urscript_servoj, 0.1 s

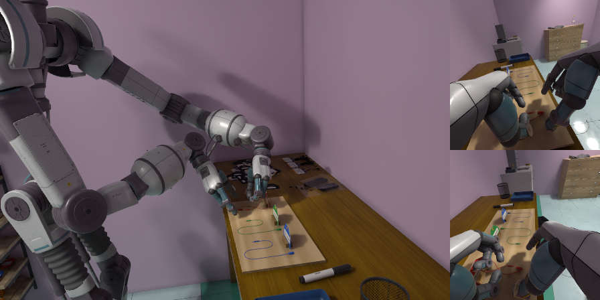R joints 23 2 -52 95 -32 -109 146, 555 54 46, 57 9 -82, -2 -99 -12, 56, tips 21 7 154, 21 112 155, 9 54 93. L joints 50 33 -60 73 103 -62 -51, 616 74 37, -34 -24 -91, -31 94 -13, 5, tips 24 -40 133, 26 -77 135, 9 -54 93. Torso joints 563. Base. Camera 622 -949 535, -8 96 -28, 99 6 -8
servoj([0.3982, 0.0351, -0.9163, 1.6637, -0.5534, -1.9011, 2.5507]) # right
rq_move(134) # right
set_thumb([0.021, 0.007, 0.154]) # right
set_index([0.021, 0.112, 0.155]) # right
set_middle([0.009, 0.054, 0.093]) # right
servoj([0.8710, 0.5814, -1.0501, 1.2721, 1.8052, -1.0867, -0.8851]) # left
rq_move(244) # left
set_thumb([0.024, -0.040, 0.133]) # left
set_index([0.026, -0.077, 0.135]) # left
set_middle([0.009, -0.054, 0.093]) # left
set_torso([0.563])
set_base([0.000, 0.000, 0.0000])

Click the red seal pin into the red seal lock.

servoj([0.3997, 0.0320, -0.9131, 1.6473, -0.5521, -1.8871, 2.5556]) # right
rq_move(162) # right
set_thumb([0.021, 0.017, 0.146]) # right
set_index([0.021, 0.101, 0.151]) # right
servoj([0.8646, 0.5780, -1.0394, 1.2644, 1.8208, -1.0904, -0.9012]) # left
set_base([0.000, 0.000, 0.0001])
